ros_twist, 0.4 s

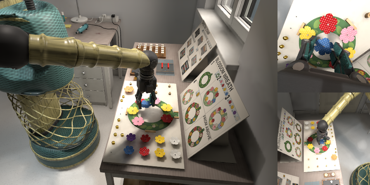R 732 -230 74, -1 0 -100, 87 49 -1, 55. Camera 856 -939 694, -17 77 -61, 98 22 0

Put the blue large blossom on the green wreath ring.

twist: {linear: {x: 0.101, y: -0.159, z: -0.008}, angular: {x: 0.00, y: 0.00, z: 0.17}}
gripper: {position: 0.053}
